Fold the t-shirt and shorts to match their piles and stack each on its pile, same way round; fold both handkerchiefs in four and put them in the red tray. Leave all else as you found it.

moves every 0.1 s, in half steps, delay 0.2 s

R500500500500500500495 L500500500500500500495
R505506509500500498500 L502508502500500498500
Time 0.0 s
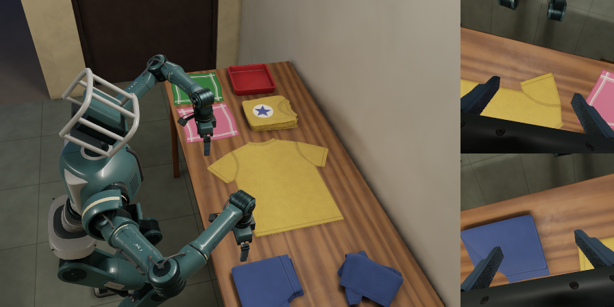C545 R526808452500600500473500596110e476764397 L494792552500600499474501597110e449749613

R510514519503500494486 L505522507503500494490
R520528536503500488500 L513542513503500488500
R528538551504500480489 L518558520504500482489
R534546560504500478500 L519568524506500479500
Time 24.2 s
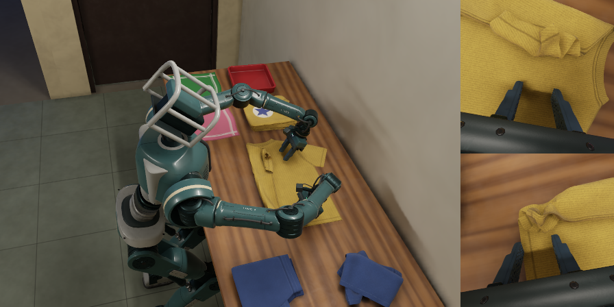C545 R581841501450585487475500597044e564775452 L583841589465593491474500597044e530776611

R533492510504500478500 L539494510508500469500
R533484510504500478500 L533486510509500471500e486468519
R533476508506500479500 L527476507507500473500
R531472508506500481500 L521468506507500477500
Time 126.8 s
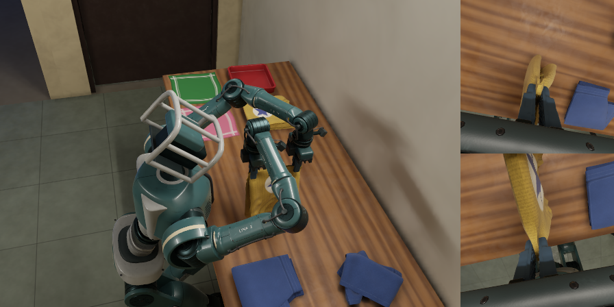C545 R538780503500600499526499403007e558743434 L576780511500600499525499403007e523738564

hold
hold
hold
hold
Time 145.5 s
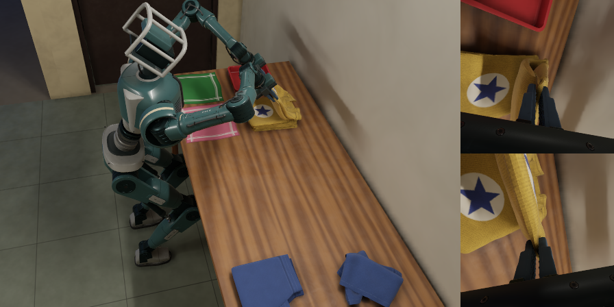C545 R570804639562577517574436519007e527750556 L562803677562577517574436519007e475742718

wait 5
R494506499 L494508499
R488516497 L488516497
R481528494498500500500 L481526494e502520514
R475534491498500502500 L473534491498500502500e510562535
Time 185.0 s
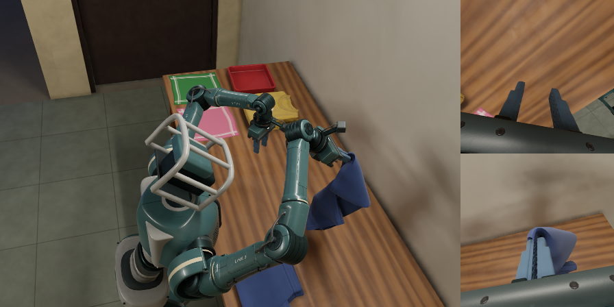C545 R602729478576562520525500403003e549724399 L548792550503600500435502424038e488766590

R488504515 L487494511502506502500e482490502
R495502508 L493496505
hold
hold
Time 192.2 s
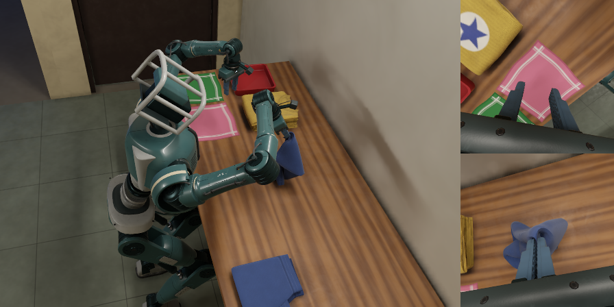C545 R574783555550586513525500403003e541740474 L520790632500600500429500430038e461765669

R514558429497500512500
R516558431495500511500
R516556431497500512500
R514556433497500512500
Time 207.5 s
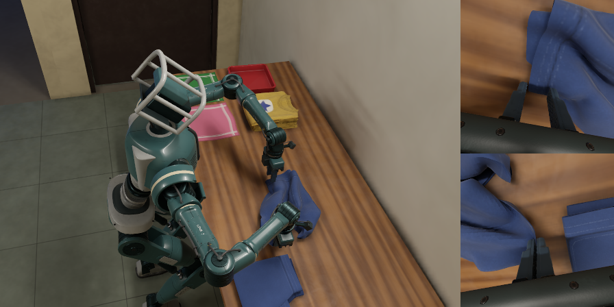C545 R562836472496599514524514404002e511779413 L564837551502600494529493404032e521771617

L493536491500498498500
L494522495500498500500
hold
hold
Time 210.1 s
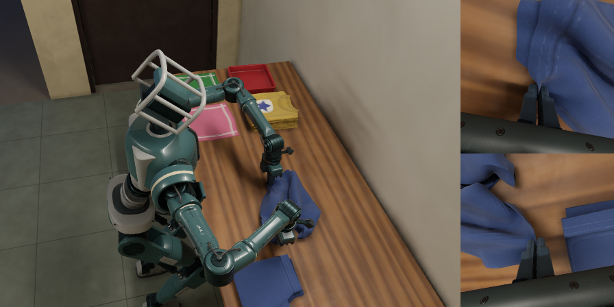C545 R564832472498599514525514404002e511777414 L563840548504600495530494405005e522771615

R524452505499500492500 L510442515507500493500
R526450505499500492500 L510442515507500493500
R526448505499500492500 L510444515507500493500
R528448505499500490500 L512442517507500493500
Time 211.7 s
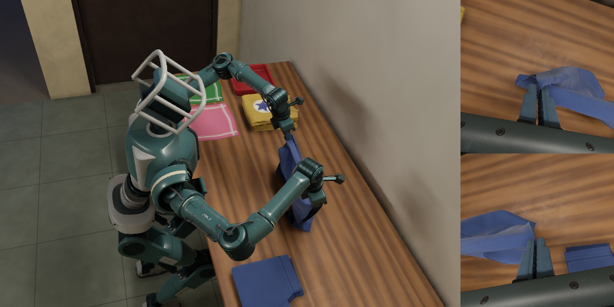C545 R592785480529594518527510404002e523761425 L577787561534594508528498404005e512745617

R538448504504504486500 L523442525508500487500
R534458502504504486500 L520452522508500487500
R528466499502504484500 L518460522508500487500
R521476496500504486500 L512472521507500489500
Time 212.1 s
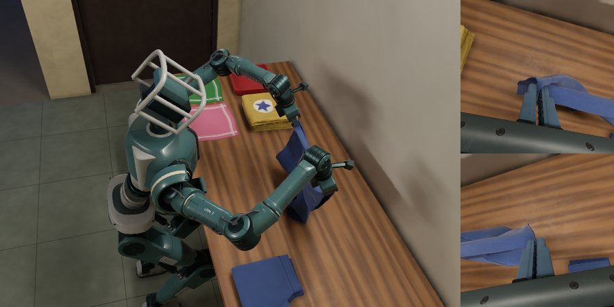C545 R601772483539590522528511405002e527755430 L583772565544589510525499403006e509740615

R513486495499504488500 L506484519505498491490
R501496490 L496496516
R492504485498504500500 L486502515504498500500
R482506482 L477504511504498504500e489490513
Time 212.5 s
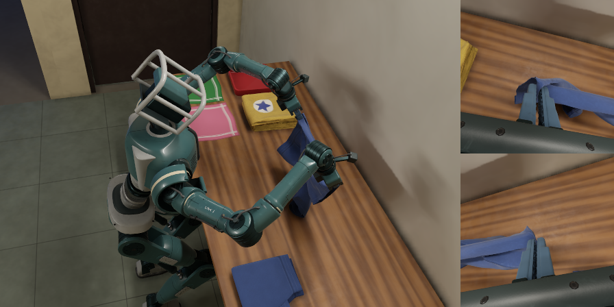C545 R604767485546586523529510405002e527755431 L585767567550586511524499403004e508738616

R476508481496504504500 L473506511e487490513
R474510481493504505500 L469510509501496506500
R474514481493504507500 L469514509501496508500
R470522481495504509500 L467520508503496510500
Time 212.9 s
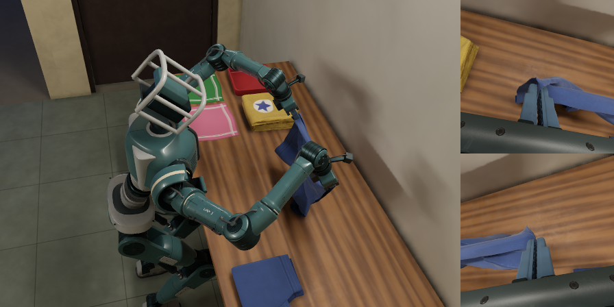C545 R600768484545586524529511405003e525756428 L581768567550586511524498403004e506737618

R466530478495502509500e482506482 L463528506503498512500
R464538476493502509500e478512477 L461538504501498512500
R462544478493504509500 L459544506501496512500
R460552477493504511500 L457550503503496512500
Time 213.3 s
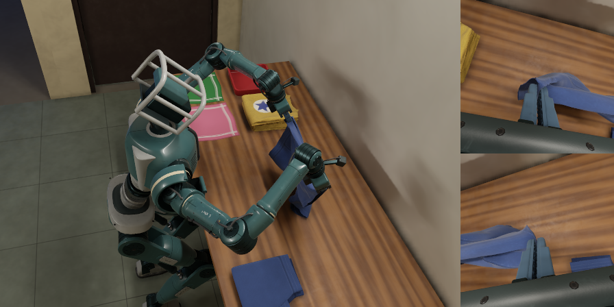C545 R593772483540589522529511405003e523757426 L574771566545589510524498403004e505737620

R460556477493504511500 L455554503503498512500
R458560477493504511500 L453560503503498512500
R458562477493502511500 L451562503501498512500
R457562475493502511500 L452562501501498512500
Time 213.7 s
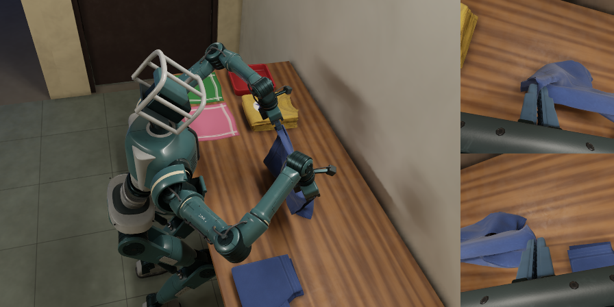C545 R584781481534592520528511405003e519762421 L565781564538592508524498403004e505740624

R456562477493504511500 L454562501503496512500
R458560477493504511500 L454562501503496512500
R458558477493502511500 L454558501503498512500
R460554477493502509500 L456556501503498512500
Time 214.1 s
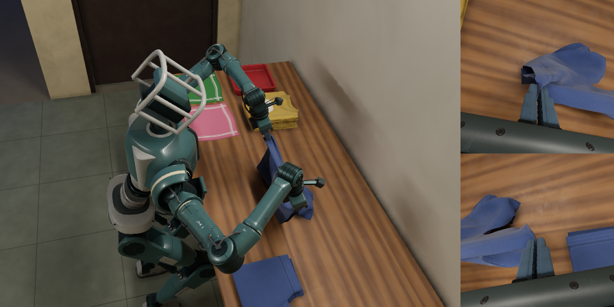C545 R573795479525595518527511404003e513770416 L554794561531595506525498403004e506744628

R460552477493502509500 L456552501503498512500
R460552477493502509500 L456552499503498512500
R462550480493502509500 L458550501503500512500e506512503
R462548480493502509500 L458550501503500512500e506512501
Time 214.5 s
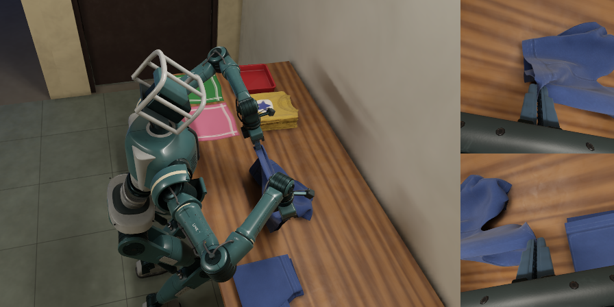C545 R566804477519597517527511404003e509774413 L546804559524597504525498403004e508747629

R462548478493502511500 L456550501503498512500e508514501
R462550478493502509500 L456552499503498512500e510518499
R462550480491502509500 L456552499503500512500e510520499
R460550479491502509500 L456552499502500514500e510520499
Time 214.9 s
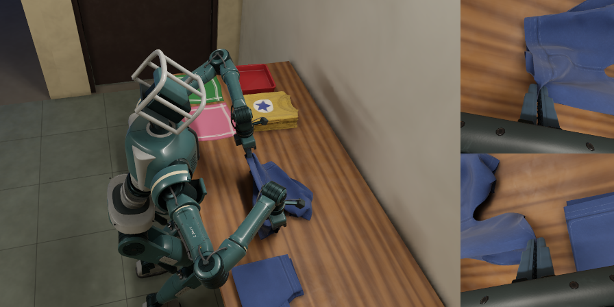C545 R557814474512598515527511404003e504778411 L538813557518598502525498403004e509750629

R462548480493502509500 L456550501503500512500
R464546480493502509500 L458548501503500512500
R466544480493500509500 L460546500503500512500
R468542480493500507500 L462544502503500512500
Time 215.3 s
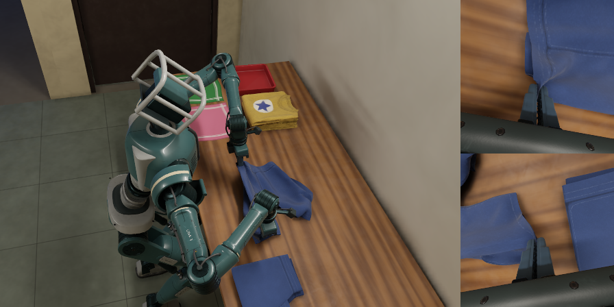C545 R549824472506599513526511404003e499783409 L530823555510599500525498403004e511754628

R472538483493500505500 L466540502503500510500
R476532483493502505500 L469534505503500508500
R481524486493502505500 L475526505505500507500
R487518487 L481520506
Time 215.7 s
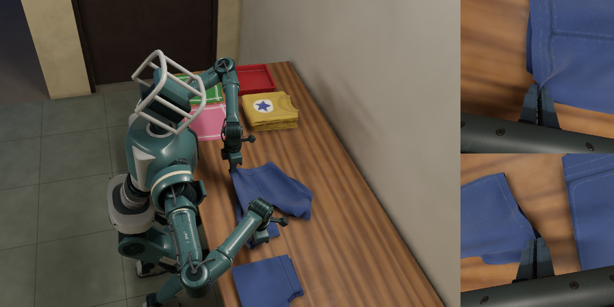C545 R541833470499599511526511404003e493786407 L522832553503600498525498403004e514760628

R493512487 L485514506506500505500
hold
hold
L495504511
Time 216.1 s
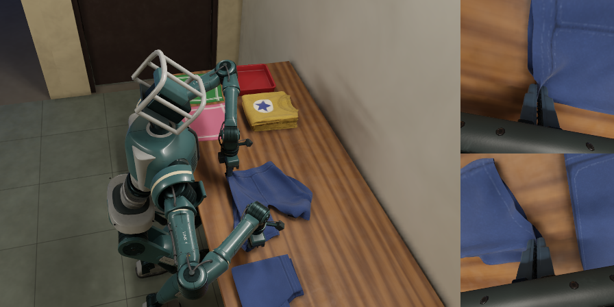C545 R539836470497599511525511404003e492786407 L520835553501600498525498403004e515761627

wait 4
R503502492496502500510
R502500496496502500507
R502500498494502499514
R499496508
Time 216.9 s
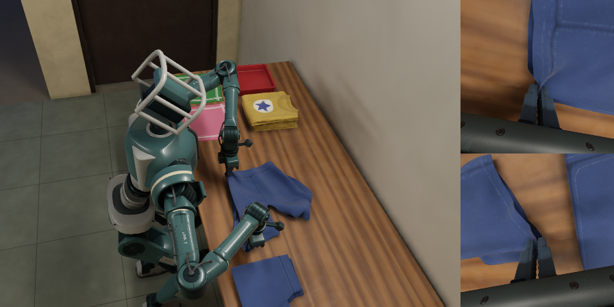C545 R539836469497599510525511404011e492786407 L520836553501600500526499403004e515761627

R501492512498498500516
R504484517
R508474519500498500504
R515456524
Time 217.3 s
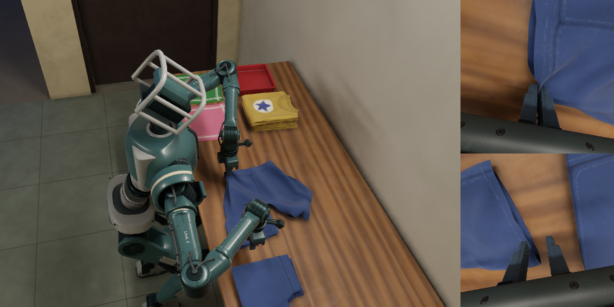C545 R539834471498600508525509404027e494785407 L519836554500600501525501403004e515761627

R523440527498498498505
R529440529498496498500
R530452534498496498500e552460524
R532470542498496498500e553458526
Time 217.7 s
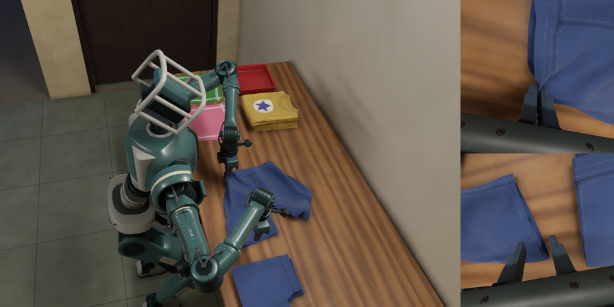C545 R543825476498600508527508404036e502781410 L519836554500600501525501403004e515761627

R533484548496496498500e557456532
R534494560496496498500e564456541
R537494568496496496500e569458552
R539494579498496496500e570456562 L500500500498500500500
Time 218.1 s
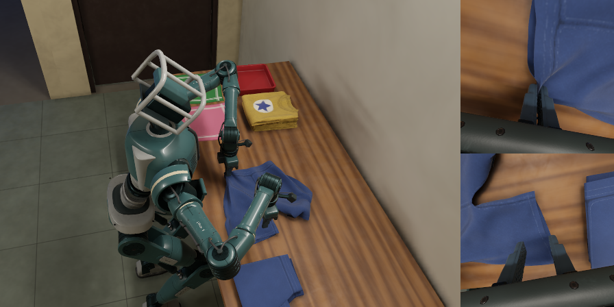C545 R551819487500600505530505405036e517770418 L519836554500600501525501403004e515761627

R541496585498496498500
R538496591498496498500
R536496593498496496500
R534496594498496496500
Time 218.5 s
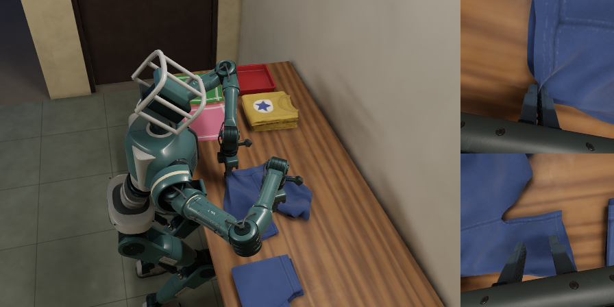C545 R558818502501600503533503406036e529763429 L519836554500600500525500403004e515761627

R530498594496496498500
R526498593496494498500e542478591
R520498589498496496500e532480588
R515500582498496496500
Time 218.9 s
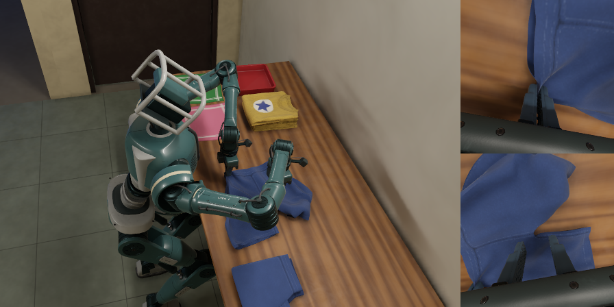C545 R565817522502600501536500407036e541758448 L519836554500600500525500403004e515761627

R510502576498496498500
R504508571498496500500
R502512571498498500500
R500520570498498500500
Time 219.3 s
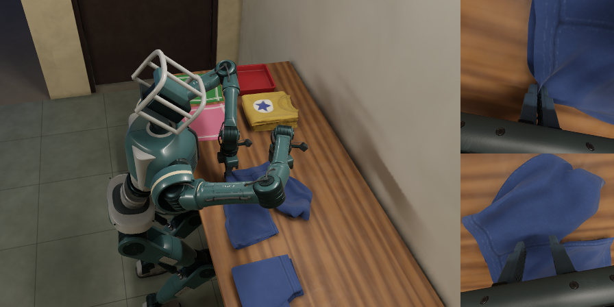C545 R568818539504600499538498408036e547755466 L519836554500600500525500403004e515761627

R500524568498498500500
R499528564498496500500
R497532562498496500500
R496534558498498502500
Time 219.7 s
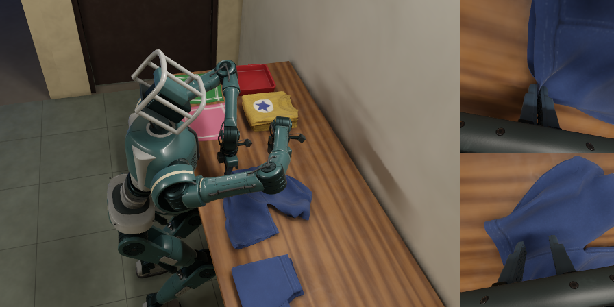C545 R568822554503600497540496408036e550757481 L519836554500600500525500403004e515761627

R496532554498498502500
R495530546498498500500
R494528540
R494524534
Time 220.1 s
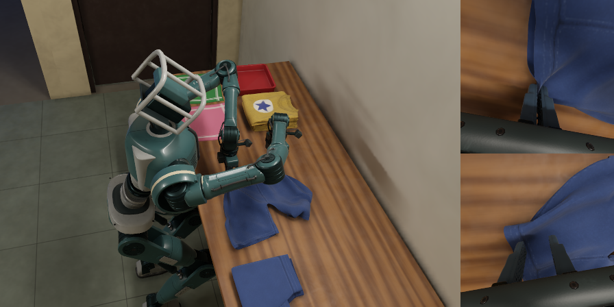C545 R567829566502600495542494409036e551761495 L519836554500600500525500403004e515761627

R495518526500498500500
R496512518
R497508510
R500504504
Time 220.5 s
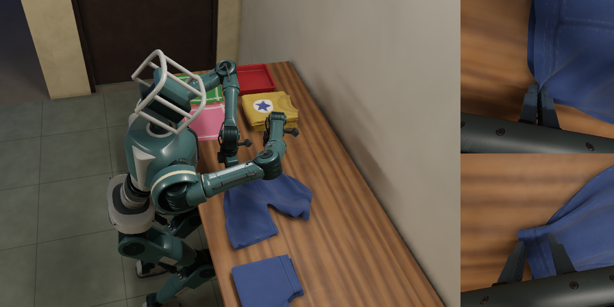C545 R566834572503600494543494410036e550765503 L519836554500600500525500403004e515761627

hold
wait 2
R497512508
R496526516
R496538514
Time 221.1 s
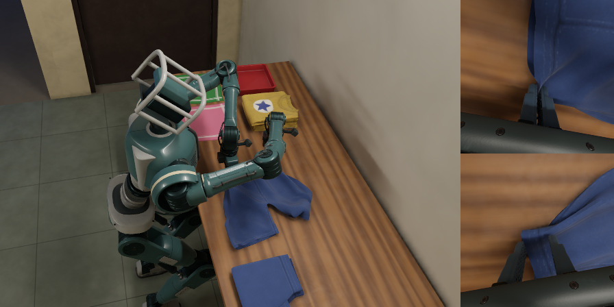C545 R566834573503600494543494410036e550765504 L519836554500600500525500403004e515761627

R499540506
R500538502
R500532500
R500518500
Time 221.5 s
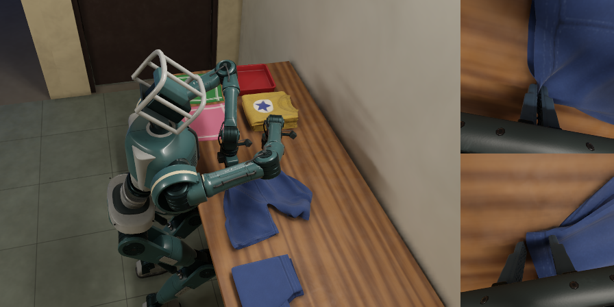C545 R565841575503600494543494410036e550769507 L519836554500600500525500403004e515761627

hold
hold
hold
R500502498498500500494
R500502496498500500489
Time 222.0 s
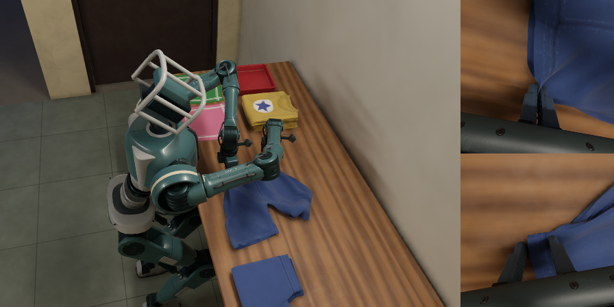C545 R565845575503600494543494410036e550771507 L519836554500600500525500403004e515761627

R503502494
R503502494500500502493
hold
R500504496502500500494
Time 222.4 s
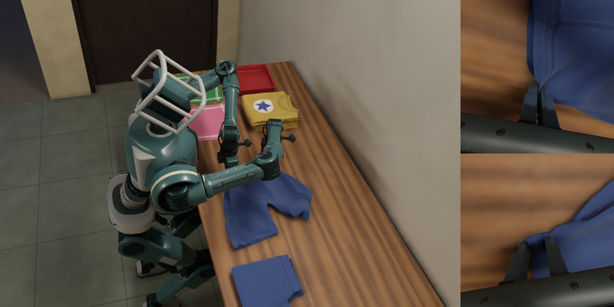C545 R566845575503600494543493410021e550771507 L519836554500600500525500403004e515761627

hold
R500504496500500500494
R503504494500500502494
R503504492
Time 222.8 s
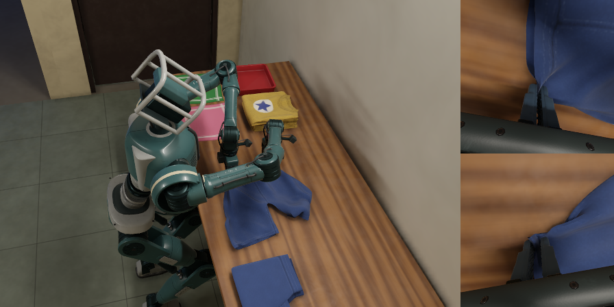C545 R566845574503600494543493410008e550771506 L519836554500600500525500403004e515761627

hold
hold
hold
R500492496500502500500 L500492500
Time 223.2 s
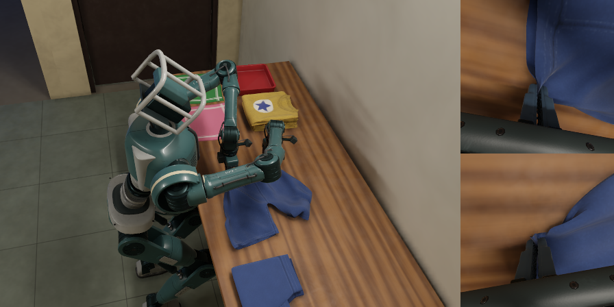C545 R566845573502600494543494410005e550771505 L519836554500600500525500403004e515761627

R501476494502502502500 L500482500
R501454494508504503500e500468478 L500466502502500498500
R503434494510506503500e500462468 L500452504502500496500
R501420494512508503500e500464466 L498442504502500496500
R498416496513508506500e500466466 L497438506500500496500
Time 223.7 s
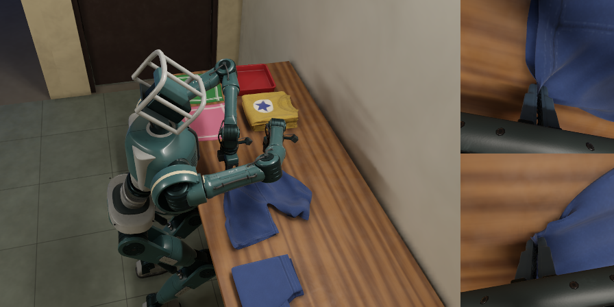C545 R566840572501600497542496409005e551768503 L519832554501600500525500403004e514759627

R498414498513508506500 L499432508500500496500
R500414502513506506500 L497430510503500494500
R497412506518506504500 L497426512503500492500
R497410510522506504500 L496422514503500490500
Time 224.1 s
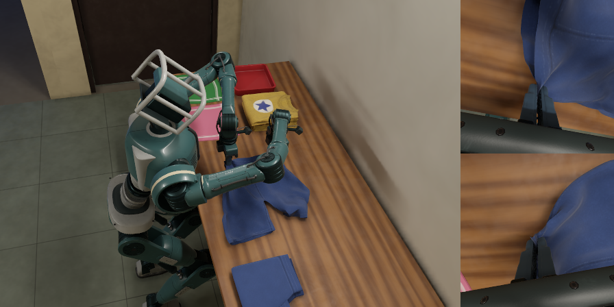C545 R567823571499600506536506407005e550760496 L519819555504600501525500403004e510752629

R496408514524506505500 L496418518503500488500
R494408517524506505500 L494416521503500488500
R494408519526506503500 L493412523503500490500
R492410521526506503500 L491412525503500490500
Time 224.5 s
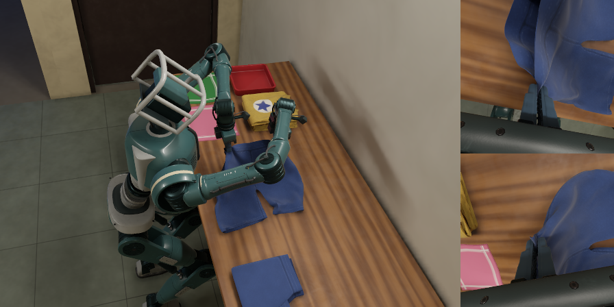C545 R566804573496598521532521407005e549755490 L518802558511599503525500403004e504744632

R493410523524506503500 L491412527503500488500
R491412525524504503500 L491416529503500488500
R491416525524504503500 L490418531503500488500
R493422525524504503500 L490422531505500489500
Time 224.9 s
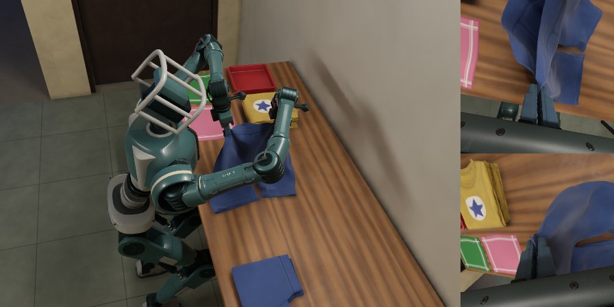C545 R565784577496592538527538411005e547750487 L516784563519598505525500403004e495737636

R491426529524504501500 L490426531505500489500e456476511
R490428531522502498500 L490430535503500488500e444472514
R490430535523502496500 L490432537504500486500e438474515
R490432537523500496500 L488434539504498486500e444480516
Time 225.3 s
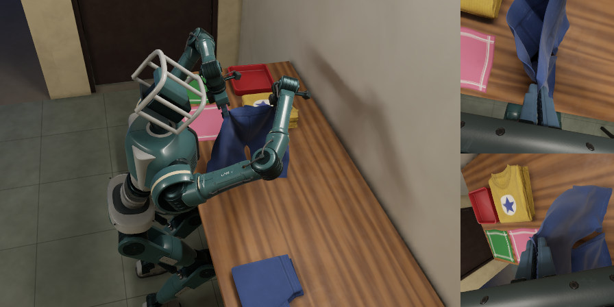C545 R563767583496584554524553419005e546746487 L514767570527596507525500403004e486732639

R488440539520500498500 L488438539504498486500e442484514
R490444539520502498500 L490444539503500488500e446488514
R490452537518502498500 L490452537503500488500
R490458533516500498500 L492458533503500490500
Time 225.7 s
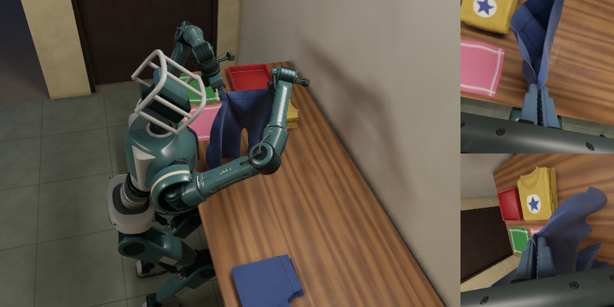C545 R561753591498575566525564427005e544743490 L512753578537593509526500403004e474727642

R493466529514500498500 L493464527503500492500
R493472523512500499500 L494472521503500494500
R494482515508502499500 L494480515503500494500
R497490510 L497488510
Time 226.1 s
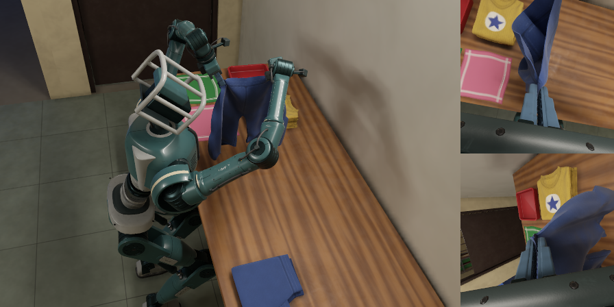C545 R559744598499567574525572435004e542742493 L510744585543590511525500403004e467727645

R500496504
hold
hold
hold
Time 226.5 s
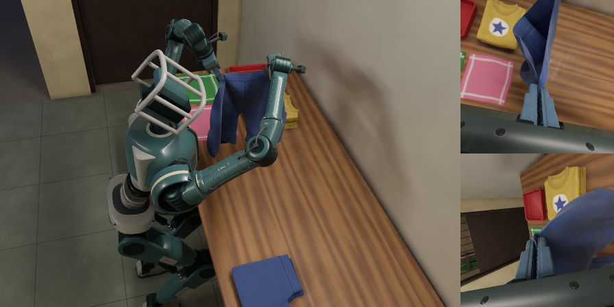C545 R559741600500564577525574438004e541741495 L509741588545588512525500403004e466727646

hold
hold
hold
hold
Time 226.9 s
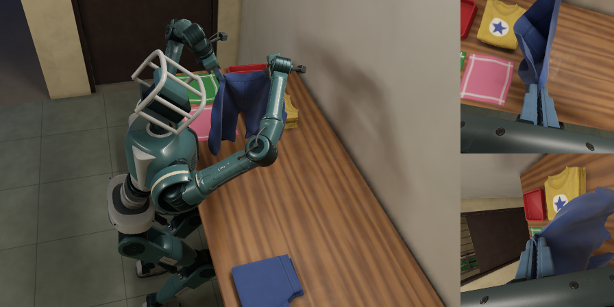C545 R559741600500564577525574438004e542741495 L509741588545588512525500403004e466727646

hold
hold
hold
hold
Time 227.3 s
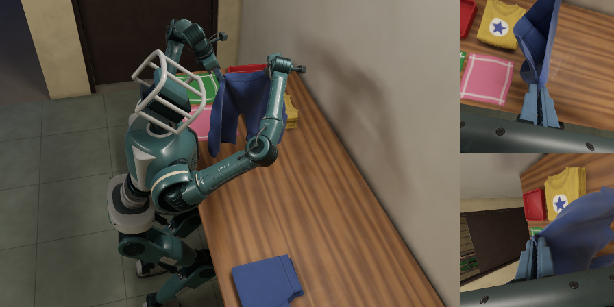C545 R559741600500564577525574438004e542741495 L509741587545588512525500403004e466727646

hold
hold
hold
hold
